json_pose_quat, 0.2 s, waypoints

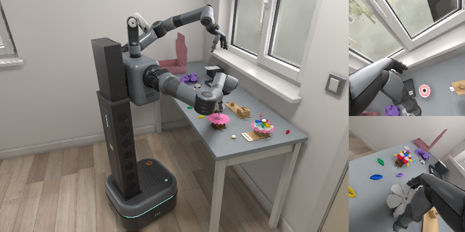R 458 -264 36, -1 0 -100, 32 95 0, 96, tips 16 -11 122, 29 105 124, 6 105 125, -17 101 121. L 596 -113 349, 0 0 -100, -100 0 0, 96, tips 17 13 122, 29 -106 123, 6 -107 125, -18 -107 121. Base. Camera -576 -1232 757, 51 71 -49, 81 -59 -1
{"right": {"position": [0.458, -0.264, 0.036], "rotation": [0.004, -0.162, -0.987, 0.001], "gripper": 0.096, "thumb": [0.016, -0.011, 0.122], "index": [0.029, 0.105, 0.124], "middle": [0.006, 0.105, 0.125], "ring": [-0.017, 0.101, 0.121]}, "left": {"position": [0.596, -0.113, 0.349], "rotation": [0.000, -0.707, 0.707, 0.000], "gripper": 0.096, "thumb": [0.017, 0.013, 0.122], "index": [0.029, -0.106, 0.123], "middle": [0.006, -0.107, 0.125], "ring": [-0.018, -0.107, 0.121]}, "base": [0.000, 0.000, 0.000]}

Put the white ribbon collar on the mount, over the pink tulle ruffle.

{"right": {"position": [0.457, -0.263, 0.038], "rotation": [0.002, -0.167, -0.986, 0.000], "gripper": 0.082, "thumb": [0.017, 0.004, 0.126], "index": [0.028, 0.093, 0.127], "middle": [0.006, 0.098, 0.125], "ring": [-0.017, 0.097, 0.121]}, "left": {"position": [0.595, -0.113, 0.349]}}
